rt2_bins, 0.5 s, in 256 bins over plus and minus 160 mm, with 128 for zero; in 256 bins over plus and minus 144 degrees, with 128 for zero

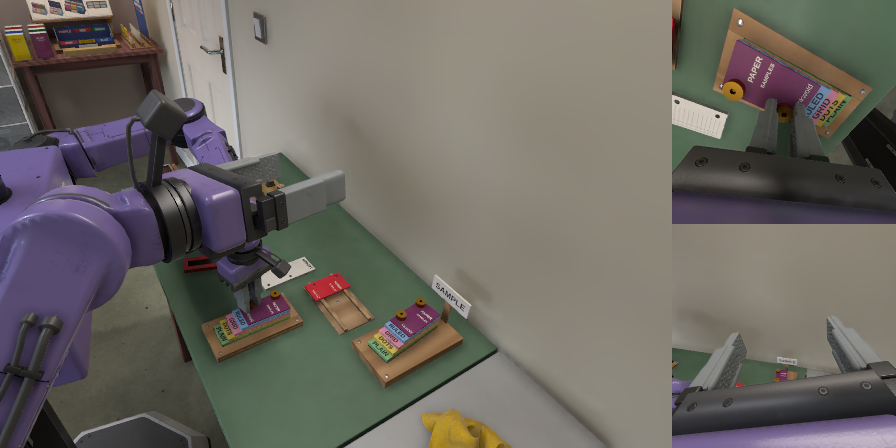R 427 -296 489, 93 35 -7, 36 -91 20, 94. L 401 -35 61, 0 0 -100, -89 -45 0, 19. Base. Camera 312 -662 708, 32 74 -59, 93 -37 4

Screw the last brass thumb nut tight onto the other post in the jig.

0 128 128 128 128 128 128 0 128 128 128 128 128 74 220 128 128 128
